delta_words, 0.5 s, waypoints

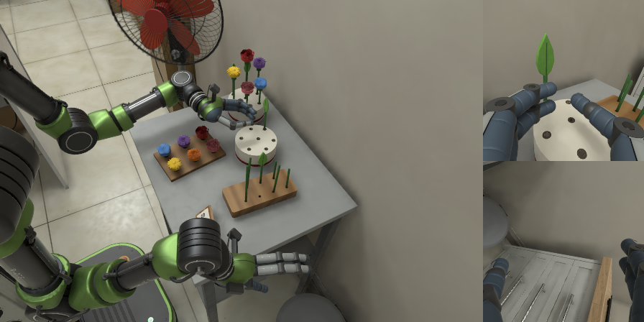R 100 715 273, 87 49 7, 49 -87 4, 126, tips 0 -75 146, 12 74 147, -12 74 147. L 38 705 747, 97 11 -20, -20 -1 -98, 16, tips 0 17 146, 12 -16 147, -12 -16 147. Base. Camera 1606, 2 77 64, 100 -2 0

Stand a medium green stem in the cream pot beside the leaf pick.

R right 0 tipaway 0i500500500m500500500 L left 36 up 26 near 171 tipnear 3 cw 5 open 1t500500500i500499500m500499500 B500500500
